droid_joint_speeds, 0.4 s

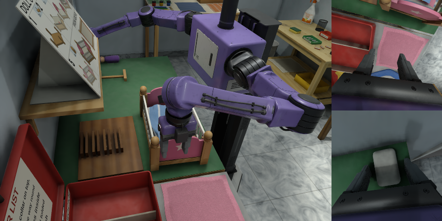R joints 83 57 74 52 -69 -44 -167, 673 -554 22, 54 -7 -84, -13 -99 0, 81. L joints 154 81 38 106 58 124 -115, 434 433 232, 0 0 -100, -100 6 0, 55. Torso joints 675. Base. Camera 656 888 793, -29 -72 -63, -94 34 5

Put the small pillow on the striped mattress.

[0.00, 0.00, 0.00, -0.01, 0.00, 0.00, 0.00, 0.21, 0.00, 0.00, 0.00, 0.00, 0.00, 0.00, 0.00, 0.42, 0.000, 0.000, 0.000, 0.000]
